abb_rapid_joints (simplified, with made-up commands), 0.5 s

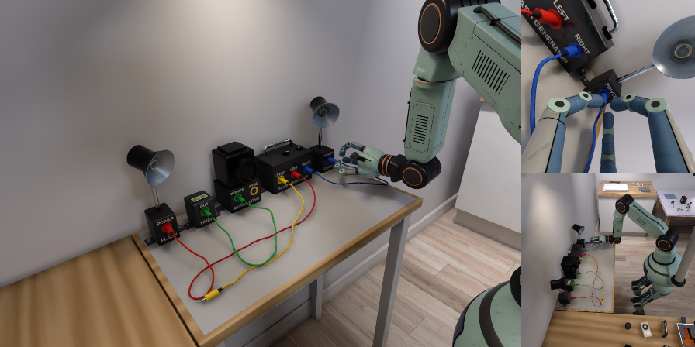R joints 33 53 116 -34 -78 66, 554 -231 72, 98 1 -18, 10 -86 49, 20, tips 0 -17 141, 11 6 136, -21 12 147. Torso joints 279. Base. Camera -32 488 494, 73 -51 -46, -60 -80 -6
MoveAbsJ [33.3,53.4,116.1,-34.5,-78.3,65.8], v10, fine, tool0;
g_MoveTo 19.9;
Set_thumb [0.0,-17.0,140.8];
Set_index [10.6,6.1,135.9];
Set_middle [-21.3,12.3,146.5];
Set_torso [278.8];
Set_base [0.0,0.0,0.0];

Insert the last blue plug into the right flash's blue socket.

g_MoveTo 32.0;
Set_thumb [0.0,-24.0,146.1];
Set_index [20.8,12.3,146.0];
Set_middle [-21.1,12.3,146.6];
